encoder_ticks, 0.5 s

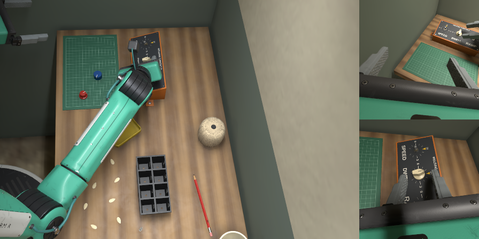R joints 19 5 -24 81 -143 47 -55, 681 -19 86, 57 57 -59, 82 -46 35, 45. L joints -17 33 -27 130 -28 -45 -132, 468 208 171, 92 -10 -38, -14 -99 -7, 110. Torso joints 815. Camera 263 -571 1090, 35 31 -89, 80 -59 11
2267,2110,1771,2975,418,2587,1417,45,1856,2427,1741,3521,1732,1538,544,110,815

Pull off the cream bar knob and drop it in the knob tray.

2290,2087,1761,2906,428,2548,1396,40,1856,2427,1741,3522,1732,1538,544,110,815
